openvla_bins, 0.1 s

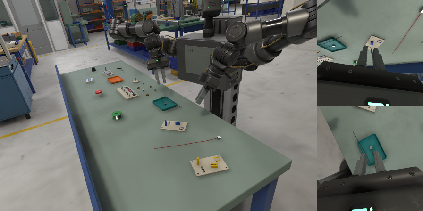R 15 -125 1029, 20 98 -2, -97 20 -16, 21. L 169 -24 832, -41 81 43, -12 41 -90, 15. Base. Camera 501, -10 -87 -47

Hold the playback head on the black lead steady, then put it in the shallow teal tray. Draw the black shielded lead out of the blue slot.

done
